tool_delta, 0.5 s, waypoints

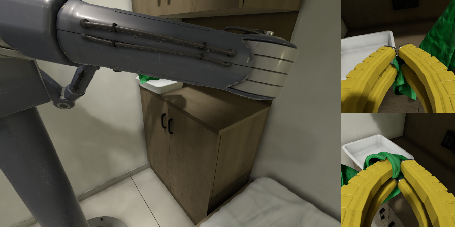R -25 123 813, 10 23 97, 100 0 -10, 0. L -153 178 885, 82 22 52, 54 0 -84, 2. Camera 1260, -1 47 88, 100 2 0

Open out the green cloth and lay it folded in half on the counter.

R568450504500459500501 L433513524500498500498
